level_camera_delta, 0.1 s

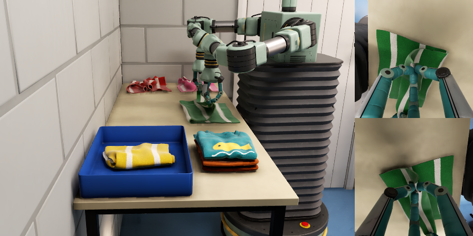R 119 421 1718, 0 100 0, 77 0 -64, 6, tips 0 -5 146, 11 8 145, -11 9 143. L 146 421 1508, 1 100 1, -64 1 -77, 1, tips 0 11 143, 6 -4 141, -6 -4 142. Base. Camera 506, 0 31 95, 100 -1 0

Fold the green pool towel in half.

R515517502500500500531t500531474i462477465m531479471 L517517502500500500526t500475482i473516475m529517473 B500500500
